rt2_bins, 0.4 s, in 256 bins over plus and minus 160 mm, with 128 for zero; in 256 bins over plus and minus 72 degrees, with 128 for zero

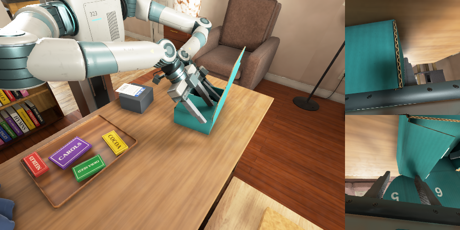R 711 -144 111, 58 23 -78, -4 97 25, 72. L 700 88 29, 82 3 -56, -4 100 0, 9. Base. Camera 839 -640 522, -36 67 -66, 87 49 2

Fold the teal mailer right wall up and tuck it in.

0 128 138 99 121 108 125 156 128 128 128 128 128 128 255 128 128 128
